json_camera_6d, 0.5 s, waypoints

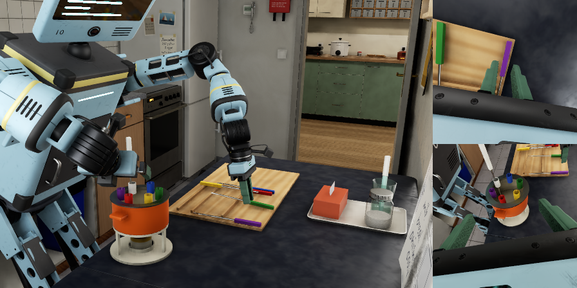R -214 66 1009, 5 27 96, 100 4 -6, 110. L 97 165 1374, 17 97 17, -36 22 -91, 23. Base. Camera 1369, 2 -96 -27
{"right": {"position": [-0.214, 0.066, 1.009], "rotation": [0.049, -0.963, 0.266, 0.998, 0.035, -0.058], "gripper": 0.110}, "left": {"position": [0.097, 0.165, 1.374], "rotation": [0.916, -0.098, -0.389, -0.361, 0.219, -0.906], "gripper": 0.023}, "base": [0.000, 0.000, 0.000]}

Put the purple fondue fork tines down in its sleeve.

{"right": {"position": [-0.214, 0.066, 1.009], "rotation": [0.049, -0.963, 0.266, 0.998, 0.034, -0.058], "gripper": 0.110}, "left": {"position": [0.110, 0.212, 1.374], "rotation": [0.920, -0.097, -0.380, -0.348, 0.246, -0.905], "gripper": 0.023}, "base": [0.000, 0.000, 0.000]}
